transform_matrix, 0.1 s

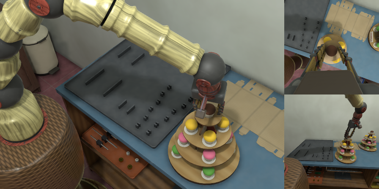R 458 -502 1075, 32 13 -94, 39 -92 1, 51. Base. Camera -144 -846 1899, 45 50 -74, 68 -73 -7
matrix: 0.864 0.388 0.321 0.458 0.367 -0.922 0.127 -0.502 0.345 0.008 -0.938 1.075; gripper: 0.051
base: 0.000 0.000 0.000

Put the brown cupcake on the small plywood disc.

matrix: 0.864 0.388 0.321 0.457 0.367 -0.922 0.128 -0.502 0.345 0.007 -0.938 1.079
